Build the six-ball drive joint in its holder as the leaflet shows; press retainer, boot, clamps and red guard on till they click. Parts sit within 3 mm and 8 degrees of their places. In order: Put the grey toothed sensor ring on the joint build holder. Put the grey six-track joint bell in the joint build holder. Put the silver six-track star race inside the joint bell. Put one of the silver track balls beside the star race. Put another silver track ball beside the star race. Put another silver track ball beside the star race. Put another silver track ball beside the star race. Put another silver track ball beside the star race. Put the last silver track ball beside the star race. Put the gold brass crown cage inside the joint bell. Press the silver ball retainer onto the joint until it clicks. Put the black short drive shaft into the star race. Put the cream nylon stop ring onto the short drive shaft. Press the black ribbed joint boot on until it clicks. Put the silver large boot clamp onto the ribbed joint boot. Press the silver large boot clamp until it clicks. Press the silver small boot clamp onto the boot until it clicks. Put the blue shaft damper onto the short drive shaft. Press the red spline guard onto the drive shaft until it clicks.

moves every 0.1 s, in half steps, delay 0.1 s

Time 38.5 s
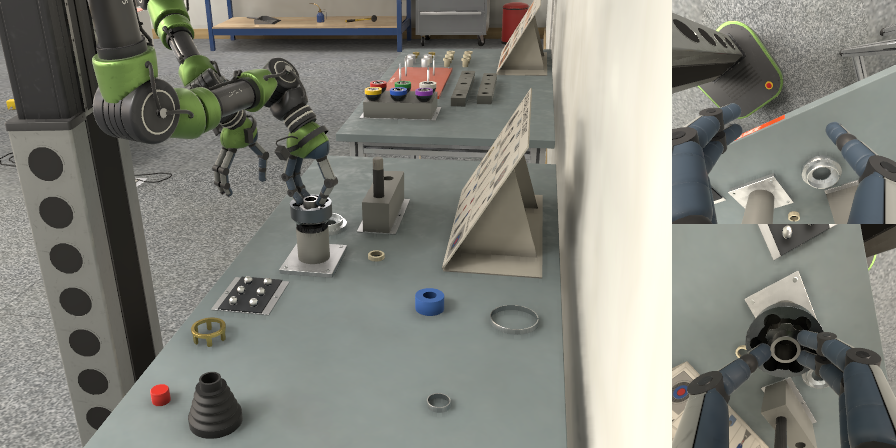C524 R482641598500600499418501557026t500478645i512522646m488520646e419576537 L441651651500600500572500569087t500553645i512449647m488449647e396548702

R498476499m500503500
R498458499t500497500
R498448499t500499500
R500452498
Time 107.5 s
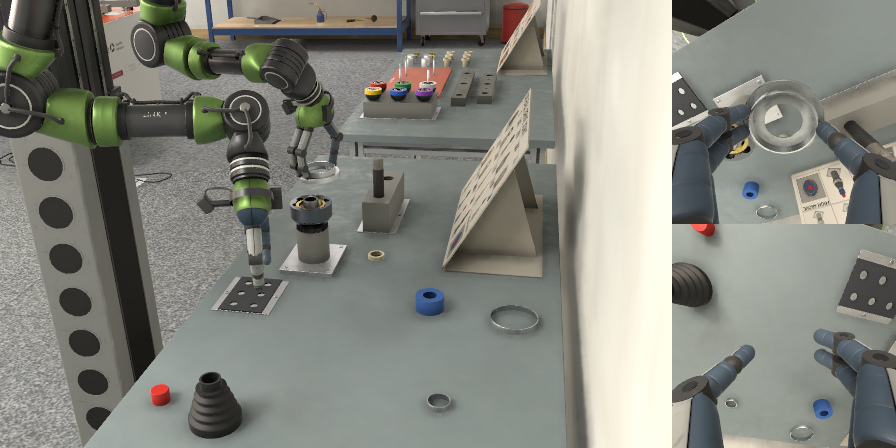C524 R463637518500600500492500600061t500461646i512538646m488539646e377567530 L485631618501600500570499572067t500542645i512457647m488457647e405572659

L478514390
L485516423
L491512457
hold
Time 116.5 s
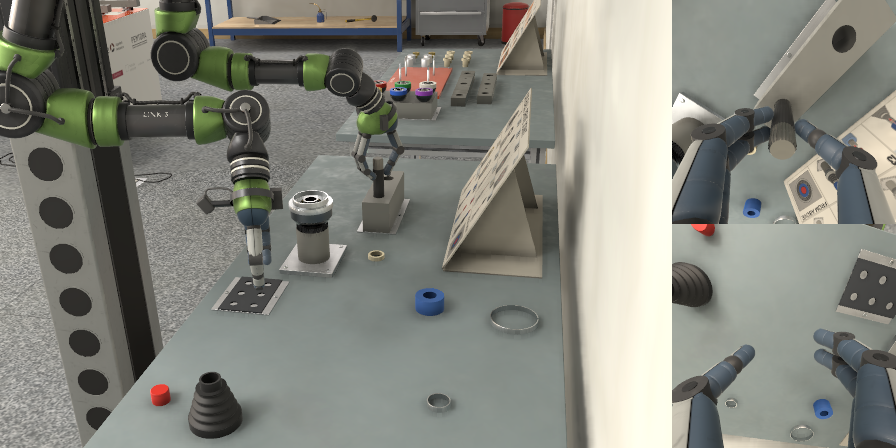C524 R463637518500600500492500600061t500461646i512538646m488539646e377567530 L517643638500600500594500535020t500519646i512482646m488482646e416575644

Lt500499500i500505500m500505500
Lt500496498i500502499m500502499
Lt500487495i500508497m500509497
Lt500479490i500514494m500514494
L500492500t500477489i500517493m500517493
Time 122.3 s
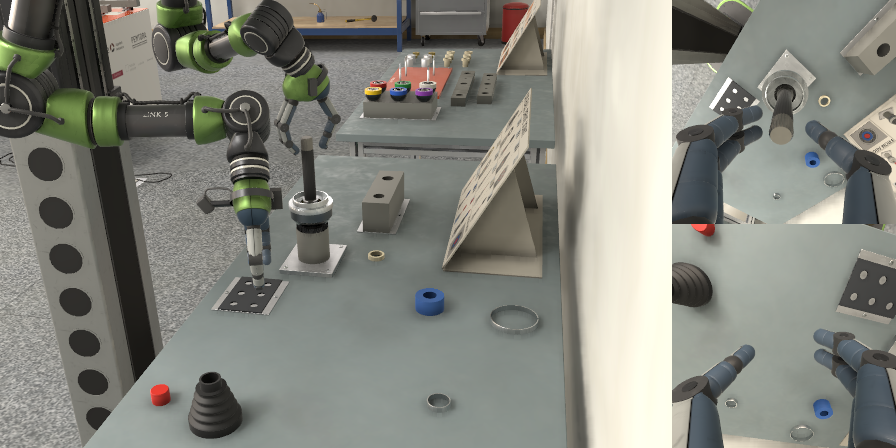C524 R463637518500600500492500600061t500461646i512538646m488539646e377567530 L482610597497600499593503538044t500531645i512470646m488470647e416574656

L517482452500458500500
L523512443500454500500
L531540436500454498500
L540560428497452495500
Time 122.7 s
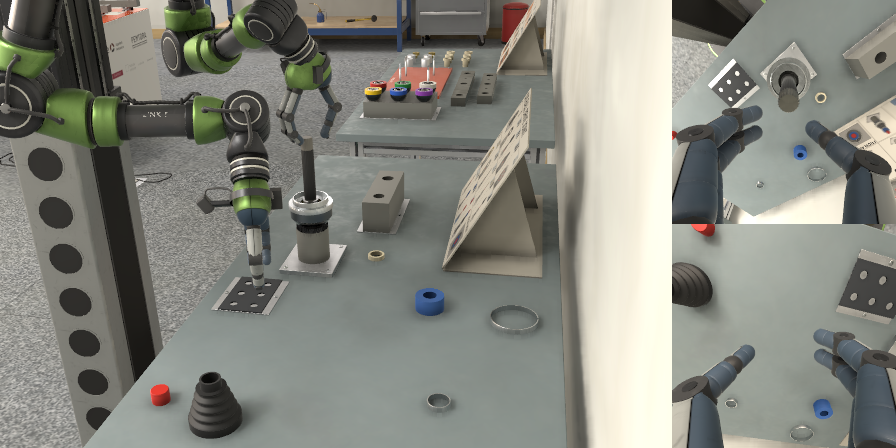C524 R463637518500600500492500600061t500461646i512538646m488539646e377567530 L485607590497600498582503557044t500531645i512470646m488470647e424576646

L547576424494450493500
L549584426492450494500
L550586436493448496500
L549582450493448496500
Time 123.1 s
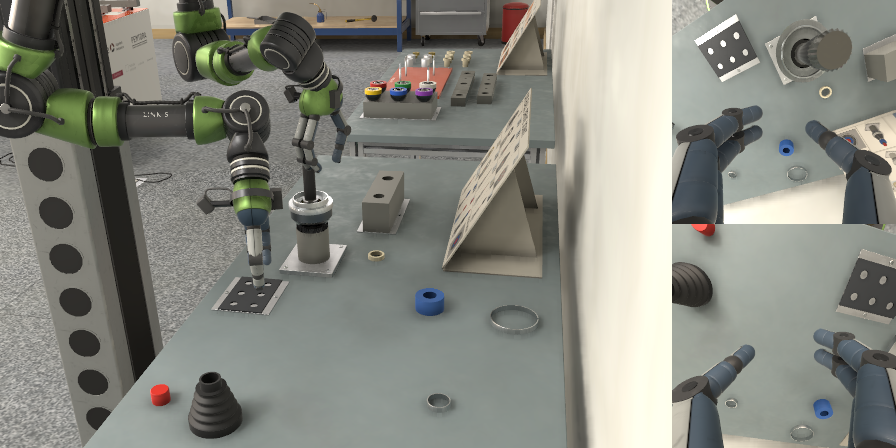C524 R463637518500600500492500600061t500461646i512538646m488539646e377567530 L491617580501600496567503574044t500531645i512470646m488470647e429576638

L547578467493446498500
L546572484493448498500
L543568499494448500500
L540562512496448499500
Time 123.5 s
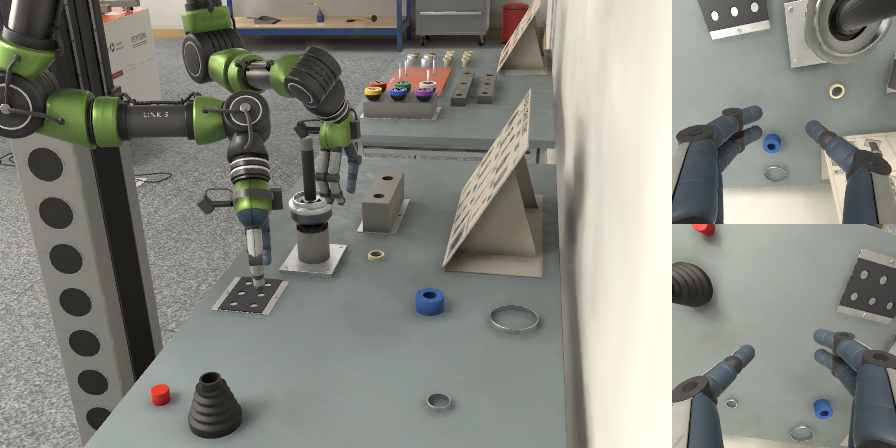C524 R463637517500600500492500600061t500461646i512538646m488539646e377567530 L500631573504600493541505591044t500531645i512470646m488470647e438574628

L536558522496446501500
L535556530496446501500
L532556537497446503500
L527556543499448502500
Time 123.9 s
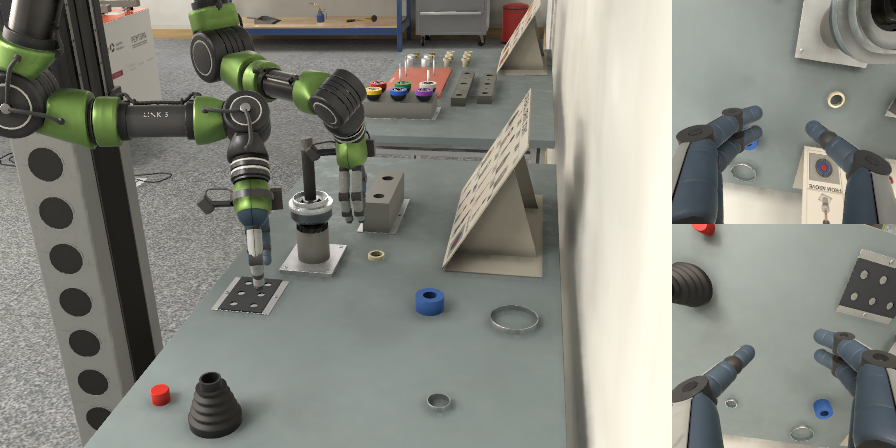C524 R463637517500600500492500600061t500461646i512538646m488539646e377567530 L505639575506600492517507598044t500531645i512470646m488470647e441573626

L524554546499448504500
L519552549501448504500
L515552552501446506500
L513550552503446505500
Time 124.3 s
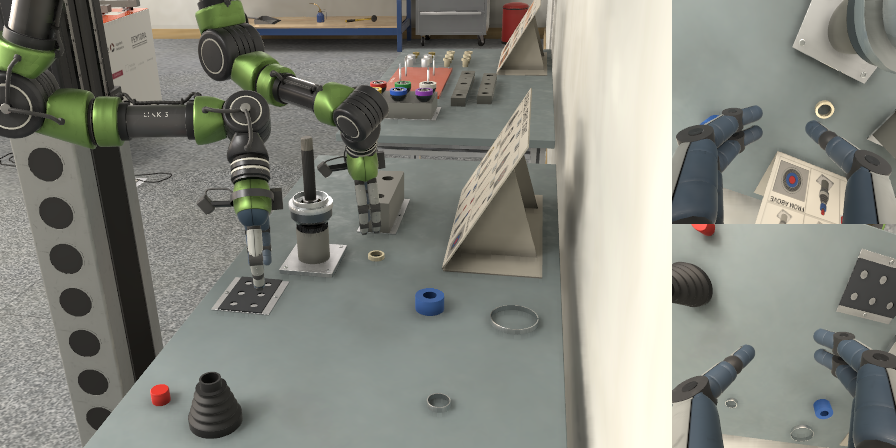C524 R463637517500600500492500600061t500461646i512538646m488539646e377567530 L509648582506600493489508599044t500531645i512470646m488470647e446572625

L509550553504448507500
L506548554506448507500
L504544555506448509500
L503544553506450509500
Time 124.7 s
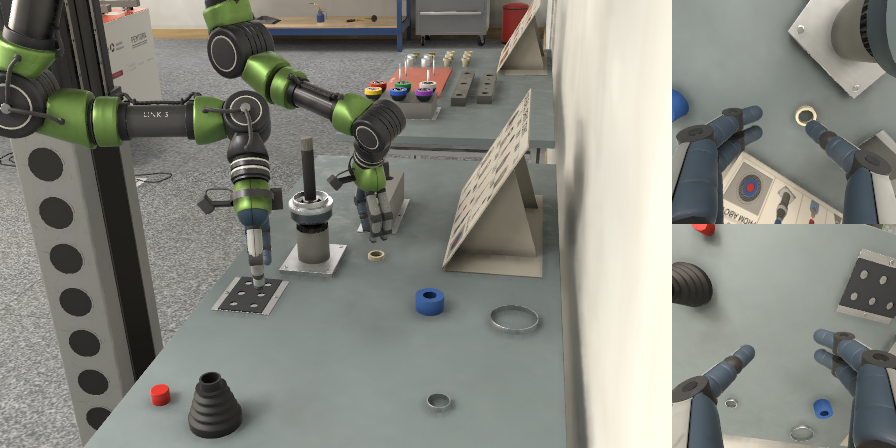C524 R464637518500600500492500600061t500461646i512538646m488539646e377567530 L512657591503600497458505591044t500531645i512470646m488470647e452570624

L503538545506456507500
L504530534503464503500
L503518522502474501500
hold
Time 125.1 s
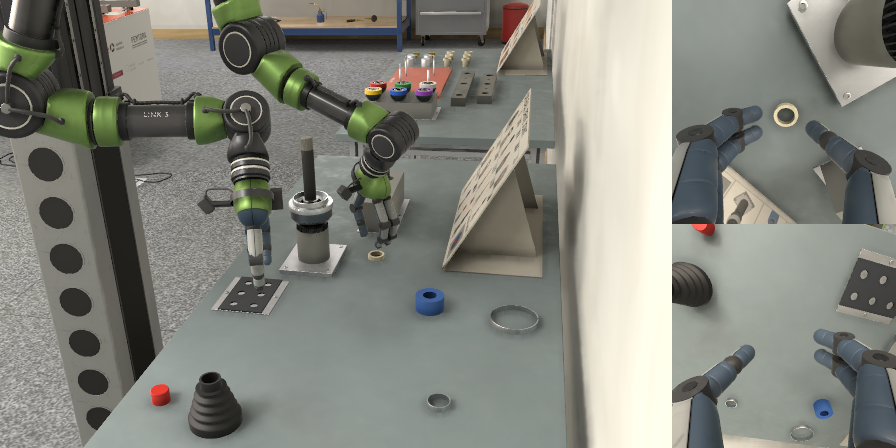C524 R464637518500600500492500600061t500461646i512538646m488539646e377567530 L512663597500600500438500578044t500531645i512470646m488470647e457569624

hold
L499500502
hold
hold
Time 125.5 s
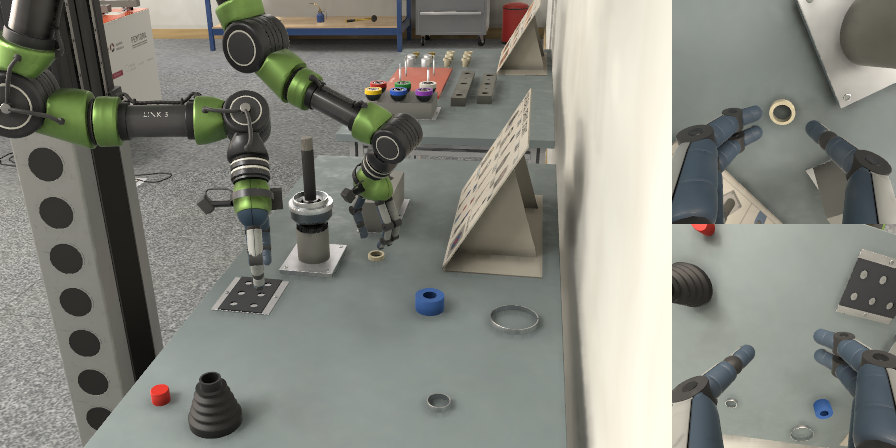C524 R463637518500600500492500600061t500461646i512538646m488539646e377567530 L513664599500600500434500575044t500531645i512470646m488470647e458569624

L499510502
L500520502
L501536504
L502544501
L500544502
